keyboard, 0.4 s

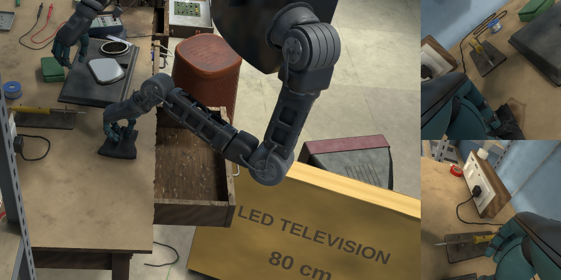R -262 1002 1274, 0 100 0, -66 0 -75, 28, tips 15 25 124, 21 68 125, 4 68 126, -13 69 122. L -119 1132 1130, 0 100 -1, 100 0 -3, 10, tips 14 -22 124, 21 -46 124, 4 -48 125, -13 -48 122. Base. Camera 1870, 9 70 71, 99 -13 0

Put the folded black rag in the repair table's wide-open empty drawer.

R> x1 L> d1 r17 s1 x10 thumb 1 -11 -3 index -1 6 -3 middle 1 4 -2
